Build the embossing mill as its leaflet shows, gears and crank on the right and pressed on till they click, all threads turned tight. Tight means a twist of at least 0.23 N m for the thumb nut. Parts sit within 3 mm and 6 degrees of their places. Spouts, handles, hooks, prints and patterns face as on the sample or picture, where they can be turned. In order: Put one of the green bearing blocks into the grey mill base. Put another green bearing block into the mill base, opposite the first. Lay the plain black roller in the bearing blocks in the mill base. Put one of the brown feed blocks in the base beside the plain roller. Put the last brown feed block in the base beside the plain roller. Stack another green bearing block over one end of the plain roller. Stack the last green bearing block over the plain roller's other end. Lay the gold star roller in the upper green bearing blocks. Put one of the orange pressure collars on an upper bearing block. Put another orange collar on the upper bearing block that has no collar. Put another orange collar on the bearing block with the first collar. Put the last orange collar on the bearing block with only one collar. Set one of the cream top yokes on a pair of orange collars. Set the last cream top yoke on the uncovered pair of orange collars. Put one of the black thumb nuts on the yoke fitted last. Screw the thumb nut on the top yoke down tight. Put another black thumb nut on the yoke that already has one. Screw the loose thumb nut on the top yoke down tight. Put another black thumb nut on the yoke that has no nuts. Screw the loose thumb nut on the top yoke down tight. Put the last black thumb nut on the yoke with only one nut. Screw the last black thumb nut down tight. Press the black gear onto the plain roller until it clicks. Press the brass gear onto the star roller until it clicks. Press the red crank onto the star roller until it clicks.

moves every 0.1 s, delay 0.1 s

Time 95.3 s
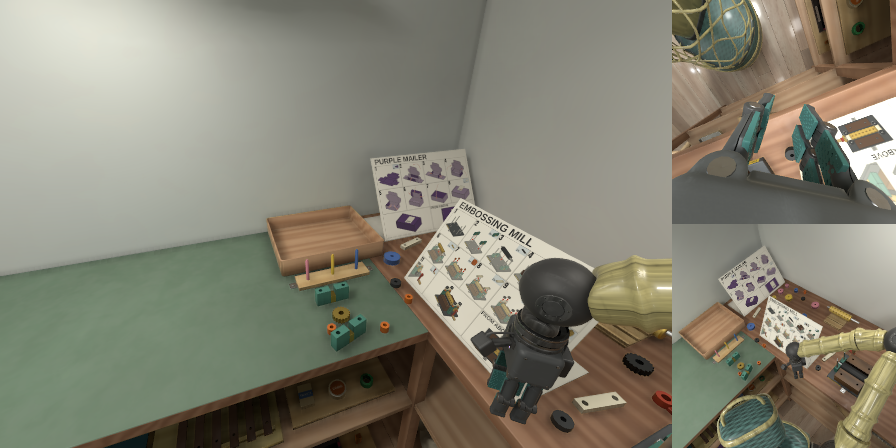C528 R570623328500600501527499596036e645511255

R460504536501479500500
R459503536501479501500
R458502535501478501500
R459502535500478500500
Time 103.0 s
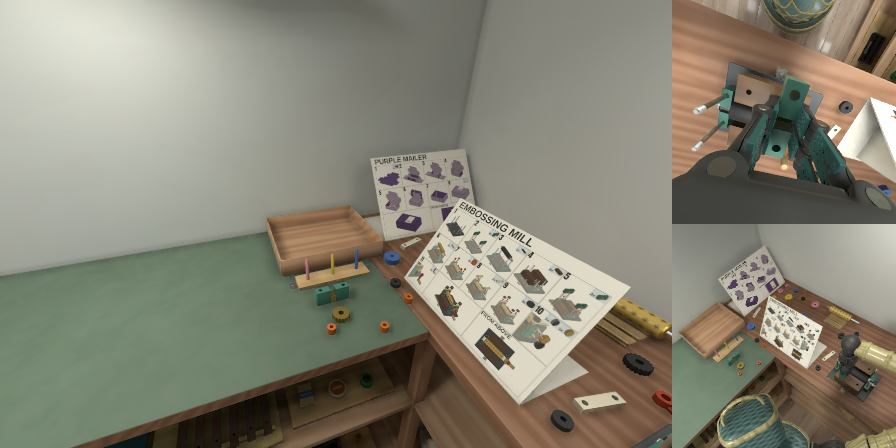C528 R629603285499600500462499593022e671544172

R541490468
R538491470499501499500
R532494476
R524497482
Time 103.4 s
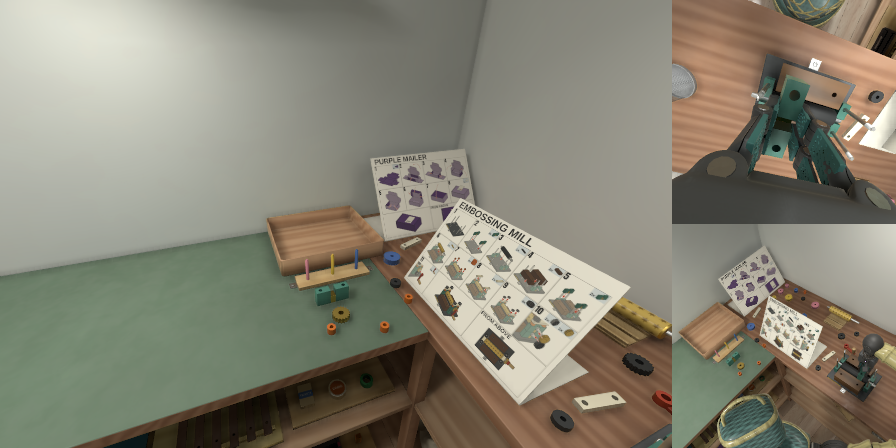C528 R648598270500600500464500593022e668561152

R515498489
R509499494500500500500
hold
hold
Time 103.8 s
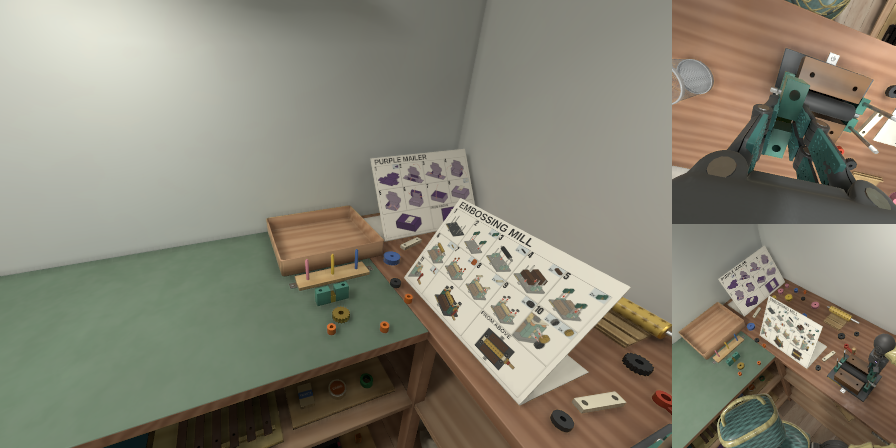C528 R654598265500600500464500593022e667565148

hold
R499499500
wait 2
R498499500
hold
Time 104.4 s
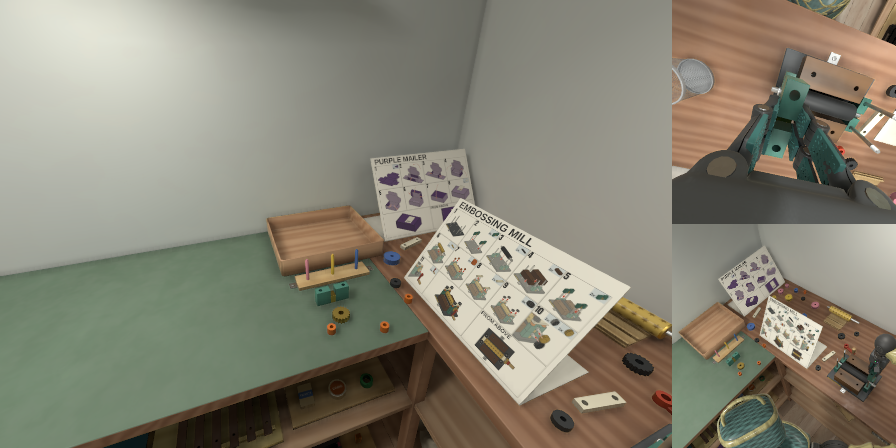C528 R654598265500600500464500593022e667565148

hold
hold
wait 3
R500499501
R500500503
